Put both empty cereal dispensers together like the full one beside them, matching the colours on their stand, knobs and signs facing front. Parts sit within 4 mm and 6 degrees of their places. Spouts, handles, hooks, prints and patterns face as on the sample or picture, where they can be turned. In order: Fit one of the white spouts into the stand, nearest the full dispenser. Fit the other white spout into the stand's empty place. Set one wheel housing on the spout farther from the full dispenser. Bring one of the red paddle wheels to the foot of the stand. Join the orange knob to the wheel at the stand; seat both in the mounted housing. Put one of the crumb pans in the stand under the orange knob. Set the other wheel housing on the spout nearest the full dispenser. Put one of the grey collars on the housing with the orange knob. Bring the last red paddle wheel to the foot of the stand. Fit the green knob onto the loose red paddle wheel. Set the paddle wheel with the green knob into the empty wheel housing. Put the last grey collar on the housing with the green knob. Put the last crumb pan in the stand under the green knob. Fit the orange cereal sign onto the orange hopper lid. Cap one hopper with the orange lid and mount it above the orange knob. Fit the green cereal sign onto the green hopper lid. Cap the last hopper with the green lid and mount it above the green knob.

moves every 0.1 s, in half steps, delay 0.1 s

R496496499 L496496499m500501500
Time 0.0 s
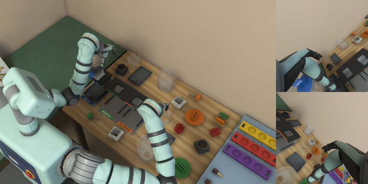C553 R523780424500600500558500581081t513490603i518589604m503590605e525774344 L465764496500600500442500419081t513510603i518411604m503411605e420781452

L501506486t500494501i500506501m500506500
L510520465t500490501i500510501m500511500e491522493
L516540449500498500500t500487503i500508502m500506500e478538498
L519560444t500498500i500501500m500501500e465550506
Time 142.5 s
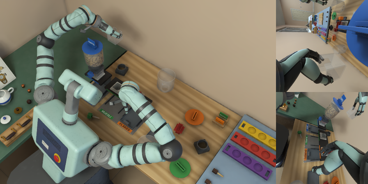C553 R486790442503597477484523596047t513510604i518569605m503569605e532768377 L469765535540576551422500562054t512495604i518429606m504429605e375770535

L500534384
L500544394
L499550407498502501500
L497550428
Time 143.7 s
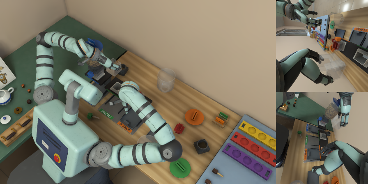C553 R486788442503597477484523596047t513510604i518569605m503569605e532767376 L469781502540577550422500562054t512495604i518429606m504429605e377768535

R494452495e486452488 L493450493e498466494
R494444495502500499500e486448491 L494444495t502488500i499507499e500462493
R498444497e488450494 L498444497e501462492
R500452500e489452491 L500452500e499462491
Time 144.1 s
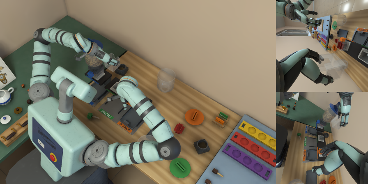C553 R485776441503598479485522596047t513510604i518569605m503569605e529755373 L468768501541576551422500562054t513495605i518429605m504429605e377759532

R501462502e490456493 L501462502e497466492
R501462502e491458494 L501462502e497466492
R501462502500500500500e491458494 L501462502e497466492
R501472502e493462493 L501474502e498472494
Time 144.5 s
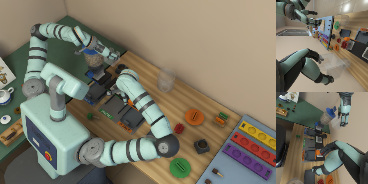C553 R485768441503598478485522596047t513510604i518569605m503569605e526745371 L468760502540576551422500562054t514495605i517429605m503429605e375751530

R501488502498500501500e498480497 L504490502t499489500m500504500
R501500502e501496502 L503500500498500501500
L501500502
hold
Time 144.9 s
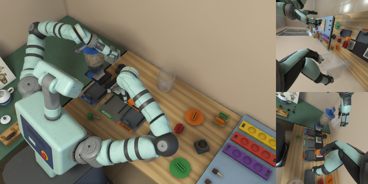C553 R486767442502597477484523596047t513510604i518569605m503569605e526742370 L469760502540577550422500562054t513495605i517429605m503429605e375749530

hold
L498518497
L500548497
L503570500
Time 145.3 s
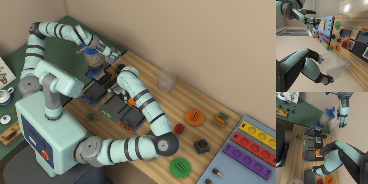C553 R486767442503597477484523596047t513510604i518569605m503569605e526742370 L469765502540577550422500562054t513495605i517429605m503429606e375751531

L504586502
L503596500
L502602499
L502602499
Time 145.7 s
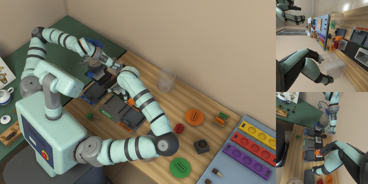C553 R486767442502597477484523596047t513510604i518569605m503569605e526742370 L471790503540577550422500562054t513495605i517429605m503429606e374763534

L502598499
L500588497
R499496498 L499574498
L499560498502502499500
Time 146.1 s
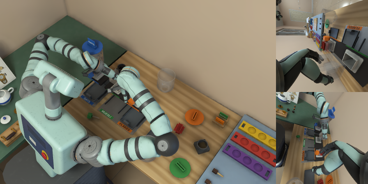C553 R486767442502597477484523596047t513510604i518569605m503569605e526742370 L471810503540577550422500562054t513495605i517429605m503429606e374776535

L499544498
L499522498500500500500
L499504498
hold
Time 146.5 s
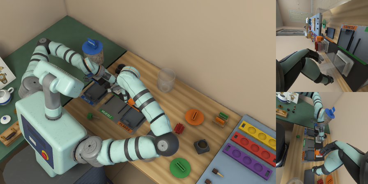C553 R486767442503597477484523596047t513510604i518569605m503569605e526742370 L471814503541576550422500563054t513495605i517429605m503429606e374781535

hold
L499498498
L497500500503498500500
L497504500
L499506498
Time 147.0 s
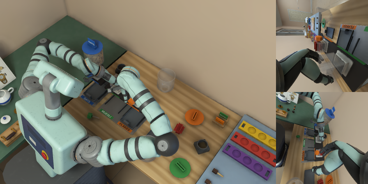C553 R486767442503597477484523596047t513510604i518569605m503569605e526742370 L471815503540576551422499562054t513495605i517429605m503429606e374781535

L499506498
L498506497t499488500i500507500
L498504497
L499504498
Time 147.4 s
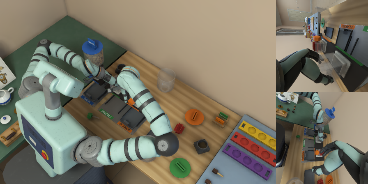C553 R486767442503597477484523596047t513510604i518569605m503569605e526742370 L471817503540576552422499562054t512495605i518429605m503429606e374783534

L499506498
L499506498
L499502498
hold
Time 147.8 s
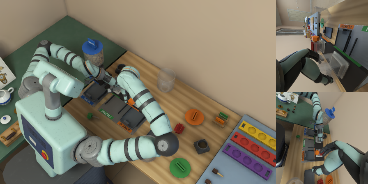C553 R486767442503597477484523596047t513510604i518569605m503569605e526742370 L471819503540576551422499562054t512495605i518429605m503428606e374784534

hold
L499500498
L499502498t500491500i500505500m500503500
Lt500497500i500502500m500501500
Lt500501500i500499500m500499500
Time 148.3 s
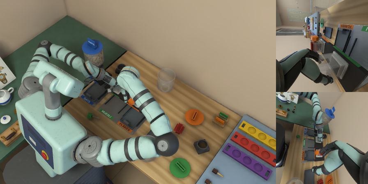C553 R486767442503597477484523596047t513510604i518569605m503569605e526742370 L471820503540576552422499562054t512495605i518429605m503428606e374785534

Lt500501500i500499500m500499500
Lt500502500i500498500m500498500
Lt500502500i500497500m500497500
Lt500505500i500494500m500493500
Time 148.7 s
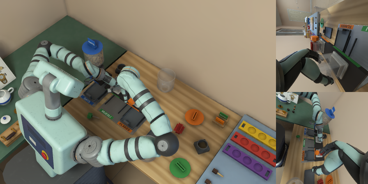C553 R486767442503597477484523596047t513510604i518569605m503569605e526742370 L471820503540576551422499562060t512498605i518426605m503425606e374785534

Lt501504500i500494500
Lt501502500
hold
hold
L499486498
